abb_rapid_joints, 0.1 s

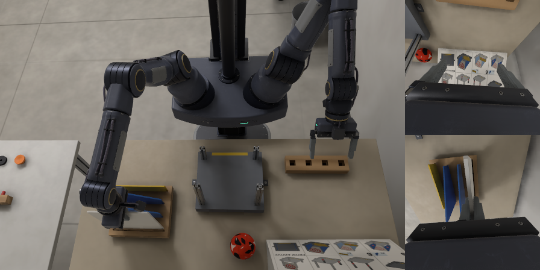R joints -5 42 -18 57 -8 79 82, 593 -309 1083, 0 0 -100, 100 0 0, 5. L joints -10 -11 -29 133 -29 19 -3, 379 334 1067, 58 0 -82, -1 100 0, 110. Torso joints 573. Base. Camera 821 32 2072, -45 -10 -89, -4 99 -9
T_ROB_R: MoveAbsJ [-4.6,42.4,-18.2,56.6,-7.7,79.5,82.4], vmax, fine, tool0;
T_ROB_R: g_MoveTo 4.8;
T_ROB_L: MoveAbsJ [-9.9,-11.3,-29.1,132.8,-28.6,18.8,-2.9], vmax, fine, tool0;
T_ROB_L: g_MoveTo 110.0;
Set_torso [573.2];
Set_base [0.0,0.0,0.0];

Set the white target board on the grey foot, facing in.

T_ROB_R: MoveAbsJ [-8.3,41.2,-18.3,54.4,-8.0,83.8,85.2], vmax, fine, tool0;
T_ROB_R: g_MoveTo 0.0;
T_ROB_L: MoveAbsJ [-9.9,-11.2,-29.2,132.8,-28.5,18.8,-3.0], vmax, fine, tool0;
Set_base [-0.1,-0.1,0.0];
